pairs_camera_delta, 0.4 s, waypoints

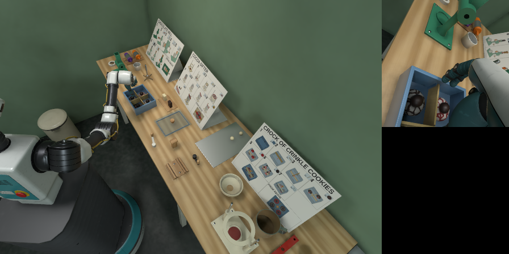R -384 -238 1389, 9 56 83, -31 -77 55, 76, tips 15 2 125, 23 92 126, 6 94 125, -10 40 66, -21 39 60. Base. Camera 1072, 0 -60 -80

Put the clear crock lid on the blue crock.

position x=+86 y=+40 z=-29 rotation rx=-0.8 ry=-4.0 rz=-2.7 grip=-32 thumb thumb_x=+0 thumb_y=+18 thumb_z=+0 index index_x=+0 index_y=-13 index_z=-1 middle middle_x=+0 middle_y=-19 middle_z=+0 ring ring_x=+0 ring_y=+0 ring_z=+0 little little_x=+0 little_y=+0 little_z=-1 | base forward=+0 left=+0 turn_left=+0.0
